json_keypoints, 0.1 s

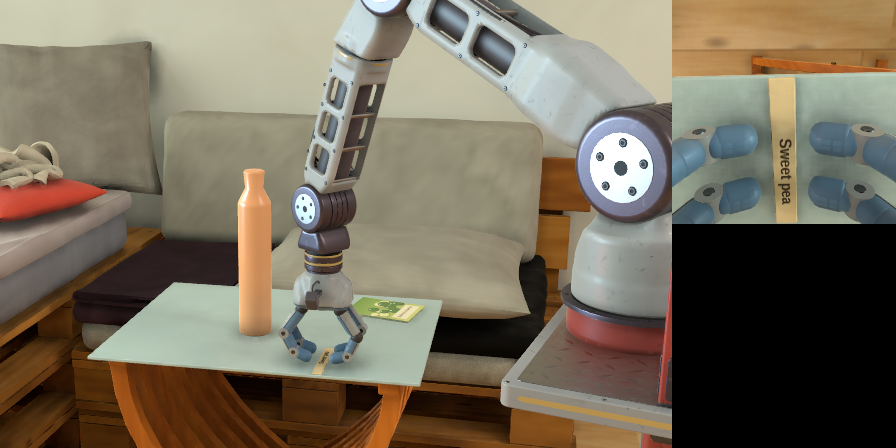R 817 -191 565, 0 1 -100, 97 26 0, 28, tips 18 -22 131, 18 22 130, -18 22 130, -18 -22 130. Base. Camera 162 1144 1159, 42 -88 -24, -90 -43 1
{"arm": {"points": [817.7, -191.3, 685.0, 794.0, -197.0, 565.0, 840.6, -184.4, 564.9], "thumb": [18.4, -22.1, 130.6], "index": [18.4, 22.2, 130.4], "middle": [-18.4, 22.2, 130.4], "ring": [-18.4, -22.4, 130.4]}, "base": [0.0, 0.0, 0.000]}

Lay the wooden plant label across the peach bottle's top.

{"arm": {"points": [817.5, -191.3, 680.5, 793.7, -197.0, 560.5, 840.6, -184.4, 560.4], "thumb": [18.4, -22.0, 130.6], "index": [18.4, 21.9, 130.1], "middle": [-18.4, 21.9, 130.1], "ring": [-18.4, -22.3, 130.1]}, "base": [-0.1, -0.1, 0.000]}
